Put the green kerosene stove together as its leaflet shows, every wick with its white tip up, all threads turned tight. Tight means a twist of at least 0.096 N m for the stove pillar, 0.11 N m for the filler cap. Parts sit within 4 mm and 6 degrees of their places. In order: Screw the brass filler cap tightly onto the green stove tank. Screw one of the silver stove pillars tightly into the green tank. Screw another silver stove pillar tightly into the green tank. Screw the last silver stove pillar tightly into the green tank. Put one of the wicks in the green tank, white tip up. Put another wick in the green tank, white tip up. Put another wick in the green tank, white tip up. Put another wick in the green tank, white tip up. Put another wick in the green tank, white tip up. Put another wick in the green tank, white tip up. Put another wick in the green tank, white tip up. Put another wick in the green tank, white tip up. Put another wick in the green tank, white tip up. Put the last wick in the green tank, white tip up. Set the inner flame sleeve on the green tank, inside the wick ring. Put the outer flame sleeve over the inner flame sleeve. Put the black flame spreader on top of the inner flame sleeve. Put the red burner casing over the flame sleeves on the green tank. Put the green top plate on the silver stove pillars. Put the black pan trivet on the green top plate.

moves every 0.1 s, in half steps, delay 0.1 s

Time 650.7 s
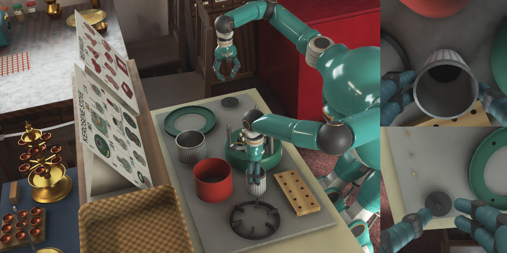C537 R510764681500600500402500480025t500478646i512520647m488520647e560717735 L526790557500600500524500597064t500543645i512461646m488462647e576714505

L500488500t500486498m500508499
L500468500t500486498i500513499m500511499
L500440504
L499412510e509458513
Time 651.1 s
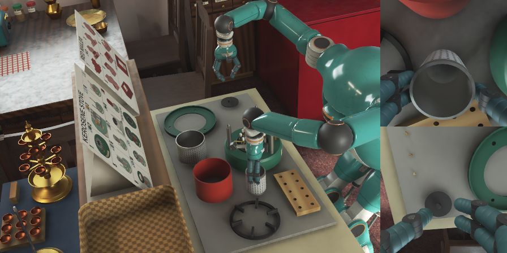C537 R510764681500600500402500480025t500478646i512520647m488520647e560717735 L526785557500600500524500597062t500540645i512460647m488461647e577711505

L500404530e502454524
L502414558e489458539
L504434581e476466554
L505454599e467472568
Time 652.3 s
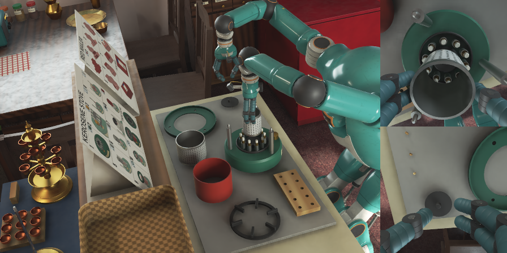C537 R510764681500600500402500480025t500478646i512520647m488520647e560717735 L528761606500600500524500597062t500540645i512460647m488461647e564698541

hold
hold
hold
L498502500
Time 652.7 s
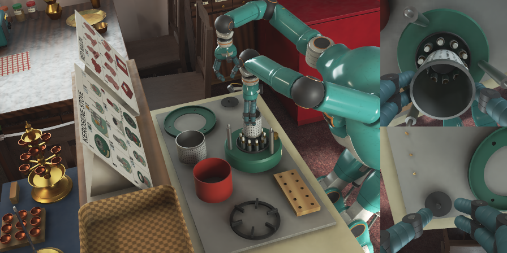C537 R510764681500600500402500480025t500478646i512520647m488520647e560717735 L528762606500600500524500597062t500540645i512460647m488461647e564698541

L498506500
L498510500
L500510500
L500510500
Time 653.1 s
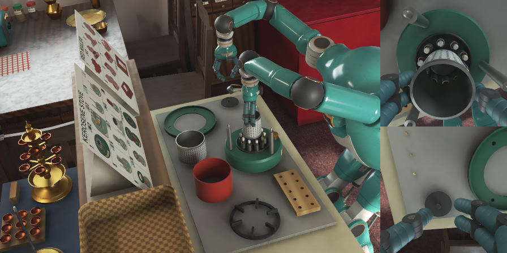C537 R510764681500600500402500480025t500478646i512520647m488520647e560717735 L527764606500600500524500597062t500540645i512460647m488461647e564699541

L500510500
L500512500
L500512500
L500510500
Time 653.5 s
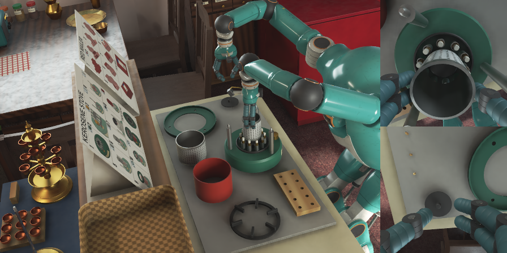C537 R510764681500600500402500480025t500478646i512520647m488520647e560717735 L527767606500600500524500597062t500540645i512460647m488461647e563700540

L500510500
L502510500
L502512500
L500512500
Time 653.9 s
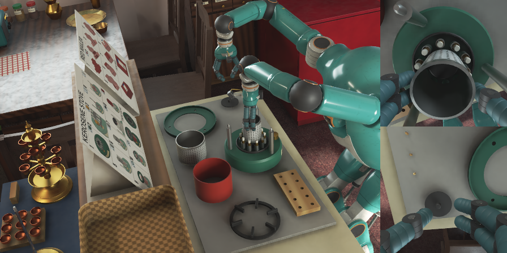C537 R510764681500600500402500480025t500478646i512520647m488520647e560717735 L528769606500600500524500597062t500540645i512460647m488461647e563701540

L500510500
L500510500
L500510500
L500510500
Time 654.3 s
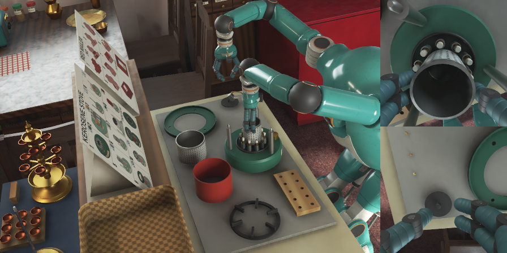C537 R510764681500600500402500480025t500478646i512520647m488520647e560717735 L528772606500600500524500597062t500540645i512460647m488461647e562703540

L500510500
L502512500
L502512500
L502510500
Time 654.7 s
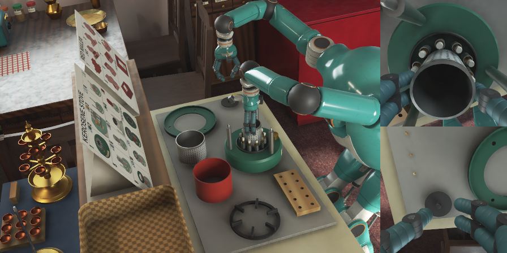C537 R510764681500600500402500480025t500478646i512520647m488520647e560717735 L528774606500600500524500597062t500540645i512460647m488461647e561704540

L502510502
L500508502
L500504500
L500500498
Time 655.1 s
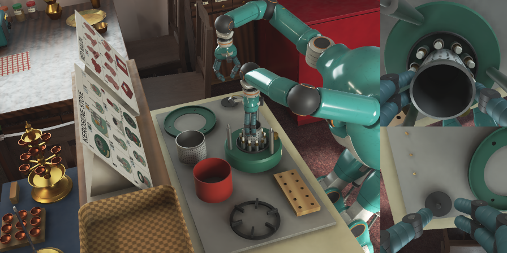C537 R510764681500600500402500480025t500478646i512520647m488520647e560717735 L528775606499600500524500597062t500540645i512460647m488461647e561704540

hold
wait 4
R493502487500502500500t500493500i500507500m500507500 L498500500t500492499i500507499m500506499
R484506473500504500500t500485500i500516500m500516500 L498498500t500499500i500501500m500501500
R473512456500506500500t500478500i500523500m500523500 Lt500501500i500499500m500499500
